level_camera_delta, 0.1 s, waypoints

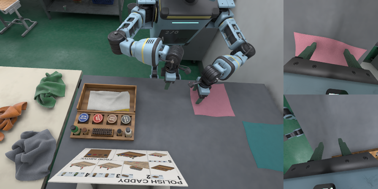R 169 643 497, 0 100 -1, -3 -1 -100, 49. L 379 742 484, 0 100 0, 2 0 100, 90. Base. Camera 770, 4 84 54, 100 -4 0

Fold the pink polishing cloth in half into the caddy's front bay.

R506504500 L504478500501500500498 B499499500
